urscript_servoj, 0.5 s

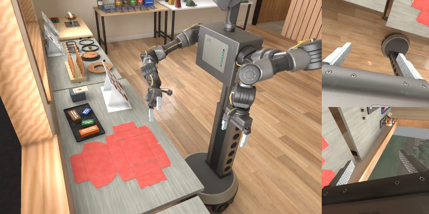R joints 68 8 -75 85 -31 -18 -34, 599 178 408, 35 83 -43, -11 49 87, 110. L joints -20 121 12 119 -66 20 132, 384 504 449, 0 0 -100, 0 -100 0, 110. Torso joints 924. Base. Camera 1019 1047 1125, -38 -73 -57, -90 45 3
servoj([1.1870, 0.1338, -1.3009, 1.4914, -0.5429, -0.3085, -0.5978]) # right
rq_move(0) # right
servoj([-0.3438, 2.1195, 0.2010, 2.0786, -1.1446, 0.3545, 2.3080]) # left
rq_move(0) # left
set_torso([0.924])
set_base([0.000, 0.000, 0.0000])

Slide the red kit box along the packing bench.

servoj([0.8490, 0.2004, -1.1093, 1.4820, -0.3177, -0.6623, 0.0997]) # right
servoj([-0.3449, 2.1193, 0.2009, 2.0792, -1.1441, 0.3528, 2.3084]) # left
set_base([0.000, 0.000, 0.0003])
